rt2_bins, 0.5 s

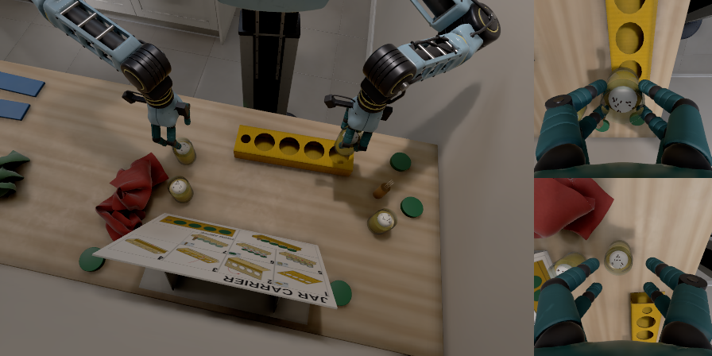R 397 -233 989, 0 0 -100, -98 18 0, 56, tips 19 -36 131, 19 36 131, -19 36 131, -19 -37 131. L 413 205 1031, 0 0 -100, -98 18 0, 37, tips 19 26 130, 19 -27 131, -19 -27 131, -19 26 130. Base. Camera 794 -14 1648, -39 3 -92, -3 100 4

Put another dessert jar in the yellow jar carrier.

0 129 129 128 128 128 128 127 128 128 128 128 128 128 128 128 128 128 128 128 129 129 127 128 128 128 204 128 128 128 128 128 128 128 128 128 128 128 128 122 115 137
